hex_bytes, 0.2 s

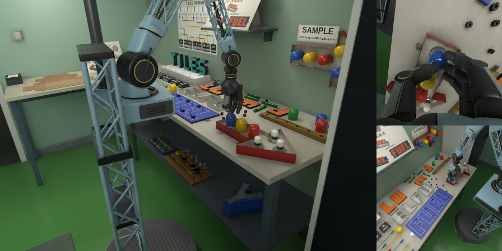R 206 518 1305, 3 100 3, 60 -5 80, 5, tips 0 -11 171, 30 19 178, 0 17 177, -30 19 178. Camera 630, -2 42 91, 100 4 0

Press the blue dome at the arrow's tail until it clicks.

8028057A58008008009DA8007587F380085D7FF8008717FF8008607F8
